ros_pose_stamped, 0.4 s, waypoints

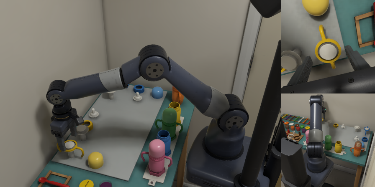R 593 300 96, 0 1 -100, -14 99 1, 72. Base. Camera -20 899 883, 37 -73 -58, -90 -44 -1
pose: {position: {x: 0.5930, y: 0.3003, z: 0.0959}, orientation: {x: -0.068, y: 0.998, z: 0.003, w: 0.003}}
gripper: {position: 0.0724}
base: {forward: 0.0000, left: 0.0000, turn_left: 0.000}

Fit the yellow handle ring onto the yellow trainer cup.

pose: {position: {x: 0.5936, y: 0.3004, z: 0.0746}, orientation: {x: -0.068, y: 0.998, z: 0.003, w: 0.002}}
base: {forward: 0.0000, left: 0.0002, turn_left: 0.000}
